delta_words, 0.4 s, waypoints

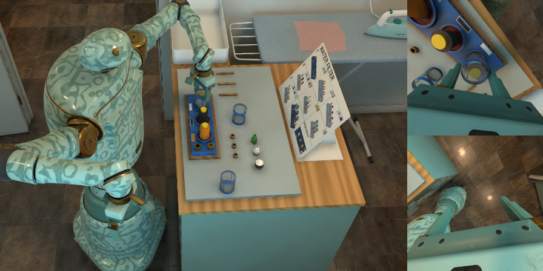R -184 1195 691, 0 100 0, -28 0 -96, 110. L 36 1427 1426, 0 100 1, -59 -1 81, 63. Base. Camera 2427, 2 77 64, 100 -3 0

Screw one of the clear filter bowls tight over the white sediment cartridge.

R right 0 tipaway 0 L near 1 ccw 56 B500500500
